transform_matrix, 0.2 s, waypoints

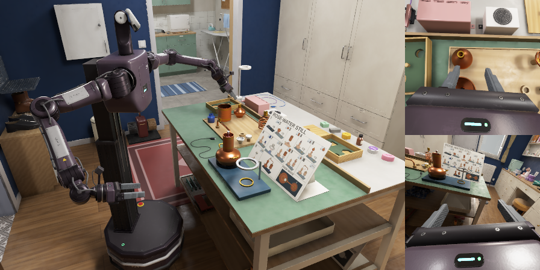R 226 -540 964, 90 40 -18, 44 -84 32, 110. L 585 537 971, 53 22 -82, 39 -92 0, 55. Base. Camera 576 -1394 1634, -10 89 -45, 99 10 -3
right matrix: 0.020 0.439 0.898 0.226 0.367 -0.839 0.402 -0.540 0.930 0.321 -0.178 0.964; gripper: 0.110
left matrix: 0.754 0.389 0.529 0.585 0.320 -0.921 0.222 0.537 0.574 0.002 -0.819 0.971; gripper: 0.055
base: 0.000 0.000 0.000

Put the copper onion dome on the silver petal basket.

right matrix: 0.019 0.439 0.898 0.226 0.366 -0.839 0.402 -0.540 0.930 0.321 -0.177 0.964
left matrix: 0.734 0.445 0.514 0.599 0.365 -0.896 0.254 0.577 0.573 0.001 -0.820 0.949
base: 0.000 0.000 -0.001
